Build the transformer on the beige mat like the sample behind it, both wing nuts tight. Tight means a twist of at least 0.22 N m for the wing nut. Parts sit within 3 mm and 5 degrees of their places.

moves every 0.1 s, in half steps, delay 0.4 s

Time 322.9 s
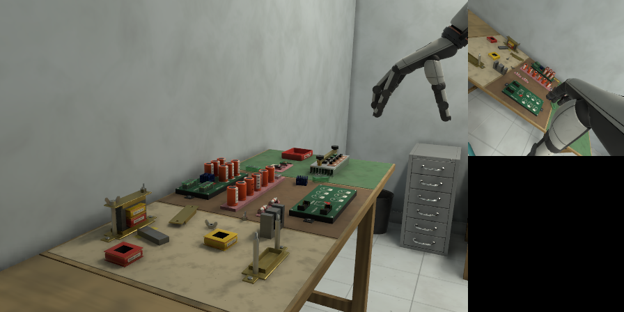C513 R618534525500600500411500545136t521485675i530648677m506649678r482650673l460647646e660457413

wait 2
Ri501500500m501500500r500485502l500497502
Ri503500500m502500500r501441491l502469509
Rm503500500r502416458l509424494
Ri503501500r503428424l511413455
Rr501466432l506444432
Rr501493463l502483450
Rr501500491l501500480
Ri500499500r501500498l501501494
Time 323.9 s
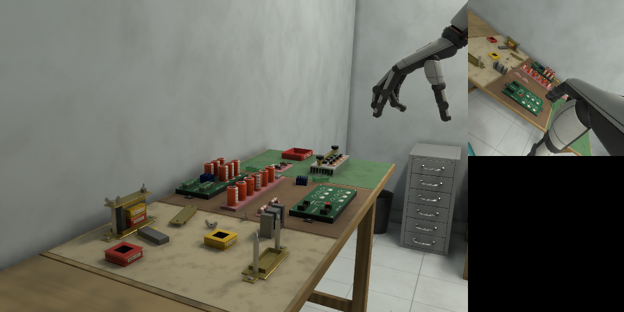C513 R618534525500600500411500545136t521485675i533649677m508649678r484564632l468572640e660457413

R488504514t500506502i500494501m500494500l501501495
R468512538t500511502i500489501m500488500r500500499
R443522527t500511501i500492499m500488500
R423532486t500511500i500496498m500488500
R415536451t500509499i500495498m500488500
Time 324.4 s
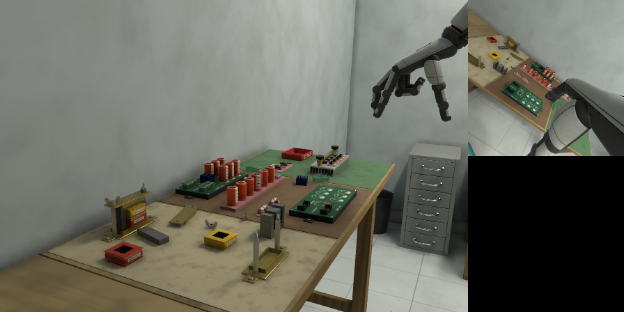C513 R617534526500600500411500545136t521485675i533643679m509648678r486557594l470555586e660457414

R415540433t500511500i500490500m500488500
R421540429t500512500i500488500m500488500
R424540426t500512500i500487500m500488500
R423540432t500511500i500488500m500488500
R418540446t500510500i500488500m500488500
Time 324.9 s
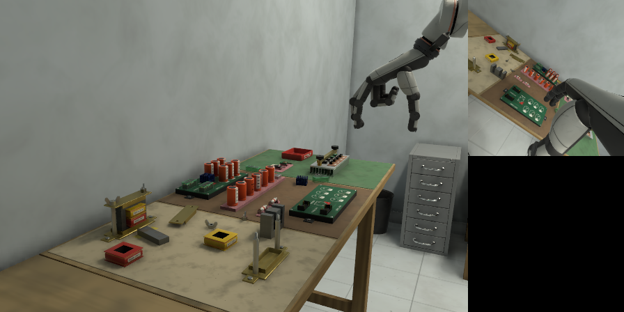C513 R600542524501600499411501545108t522502677i533632678m509630678r486557594l470555585e662456419

R414542456t500510500i500488500m500490500
R413542459t500510500i500495500m500495500
R415540458t500502500i500496500m500497500
R412540457t500502500
R413540459t500501500i500498500m500498500l500500499
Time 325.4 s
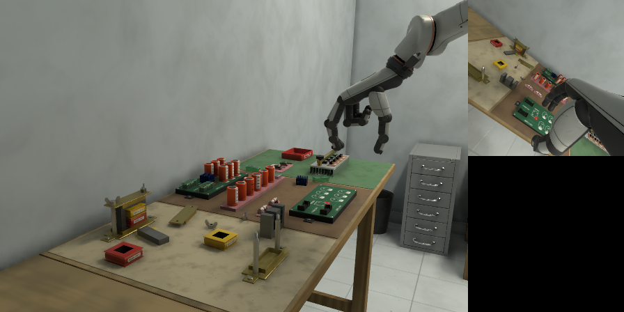C513 R576554507501600500411501545068t522520677i533610678m509609678r486557594l470555585e667457420

R415540458t501513498i500494499m500494498r500501497l500501497
R412540457t500502500i500499500m500499500r500500499l500500499
R412542457m500501500r500500501l501500501
R415540458t499495501r500500502
R418538458
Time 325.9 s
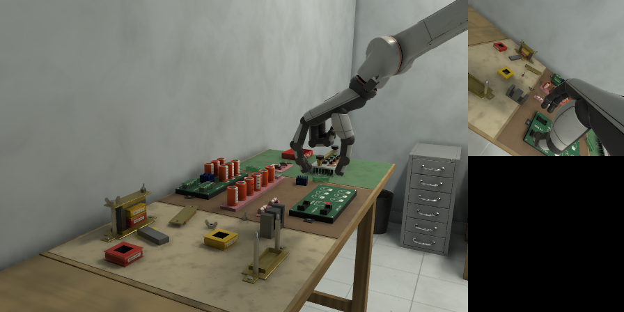C513 R553565496502600500411501545056t522527676i533605678m508605678r486557593l469556584e658456431

R430532465501498504500
R447524474
R471512484
R491504494
hold
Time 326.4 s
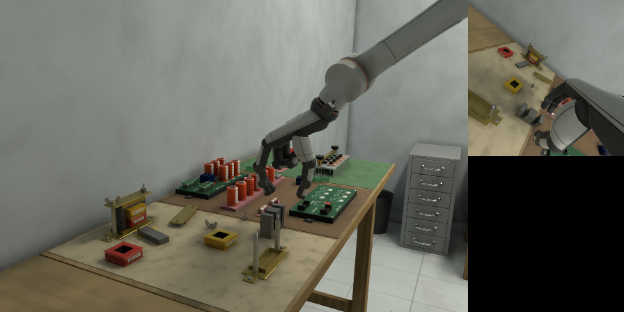C513 R532575487502600500411501545057t521527677i533605678m509606678r486557594l470556585e644457438

R503498500
hold
hold
hold
hold
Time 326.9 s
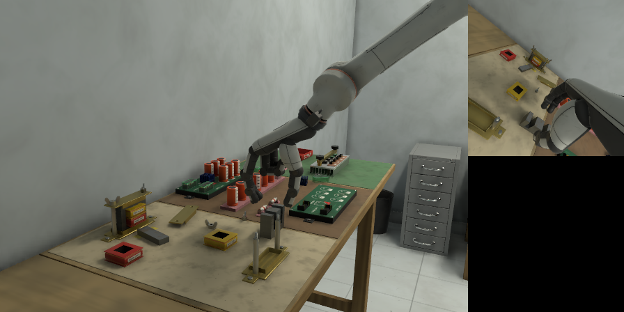C513 R526578485500600500410500544057t521527677i533605678m509606678r486557594l470556585e638458440

hold
R503498500
R503496500
hold
R503498500
hold
Rt500502500
R503506500t500506500i500495500m500496500
R506516501
R507528503m500496500
R506536501t500504499r500500499l500500499
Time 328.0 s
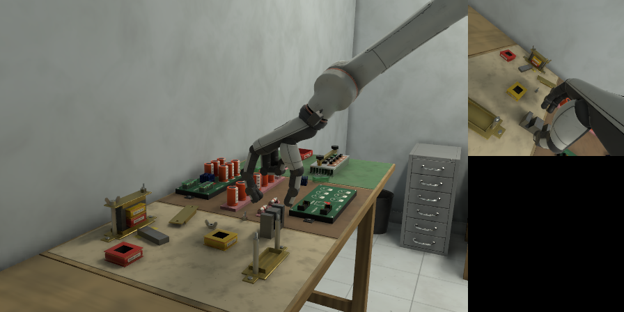C513 R527578485500600500410500544057t521527677i533605678m509606678r486557594l470556585e638458440

R503534500t501511498i500495499m500496499r500500496l500500497
R501524502500500500500t500502500i500499500m500499500r500500499l500500499
R503514500t501510498i500494499m500495499r500500498l500500498
Rt499499501i500497501m501497501r500500502l500500502
Rt499505501i500491501m501491501
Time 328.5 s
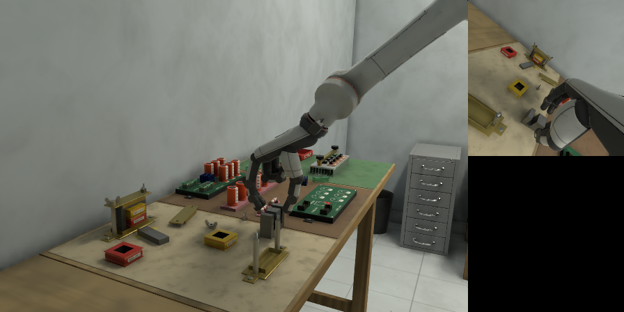C513 R528584485500600500410500544046t521533677i533600678m508601678r486557594l470556585e636459441

Rt499506502i500490501m500490501
Rt500509501i500494500m500488500
Rt500504500i500498499m500498500
R503500500t501512496i499491497m500494497r500500499l501500499
Rt502525491i498484495m499488494r500500496l501501496
